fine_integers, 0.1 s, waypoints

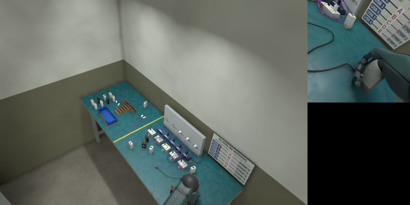R 278 -505 3, 9 3 -100, 25 -97 0, 1, tips 17 33 107, 20 53 108, 6 45 62. Base. Camera -236 158 1617, 66 -39 -65, -50 -87 1
27831,-50462,274,-30993,-3937,-1390,63,1740,3346,10689,1992,5274,10822,631,4544,6169,0,0,0

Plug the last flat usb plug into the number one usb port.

27802,-50424,-390,-31011,-3930,-1388,0,1690,3669,10463,2117,4163,9913,631,4543,6263,-15,0,-5
